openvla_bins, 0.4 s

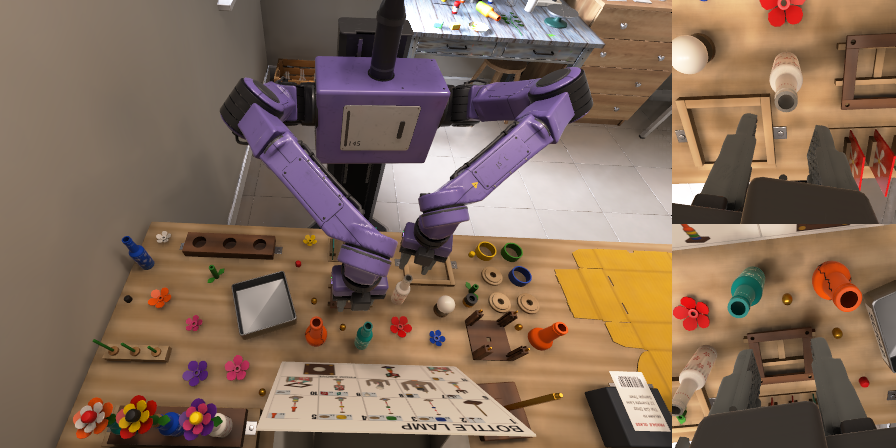R 35 160 663, -6 57 82, -100 1 -9, 40. L 179 93 748, -5 58 82, -97 -23 10, 40. Base. Camera 833, 5 -58 -81

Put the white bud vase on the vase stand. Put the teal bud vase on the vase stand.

141 137 132 128 128 128 109 128 128 128 128 128 128 109 128 128 128
